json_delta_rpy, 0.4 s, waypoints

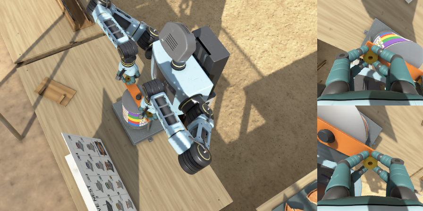R 247 -104 254, 0 0 -100, 54 -84 0, 4, tips 19 -9 130, 19 10 130, -19 12 130, -19 -12 130. L 243 104 254, 0 0 -100, 50 -86 0, 4, tips 20 9 129, 19 -10 129, -19 -11 129, -19 12 130. Base. Camera 574 594 1458, -28 -37 -88, -87 48 8

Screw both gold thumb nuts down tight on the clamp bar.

{"right": {"position": {"x": -0.7, "y": 0.2, "z": 0.5}, "rotation": {"roll": -0.3, "pitch": -0.1, "yaw": -61.9}, "grip": 0.00, "thumb": {"thumb_x": -1.0, "thumb_y": 6.9, "thumb_z": -3.0}, "index": {"index_x": 0.0, "index_y": -12.9, "index_z": -6.0}, "middle": {"middle_x": 0.0, "middle_y": -11.9, "middle_z": -5.0}, "ring": {"ring_x": 0.0, "ring_y": 13.8, "ring_z": -5.9}}, "left": {"position": {"x": 0.2, "y": 0.8, "z": 0.6}, "rotation": {"roll": 0.0, "pitch": 0.1, "yaw": -61.8}, "grip": 0.00, "thumb": {"thumb_x": -0.9, "thumb_y": -10.0, "thumb_z": -4.3}, "index": {"index_x": 0.0, "index_y": 17.4, "index_z": -8.9}, "middle": {"middle_x": 0.0, "middle_y": 17.1, "middle_z": -9.0}, "ring": {"ring_x": 0.0, "ring_y": -19.8, "ring_z": -10.5}}, "base": {"forward": -0.3, "left": 0.1, "turn_left": 0.0}}
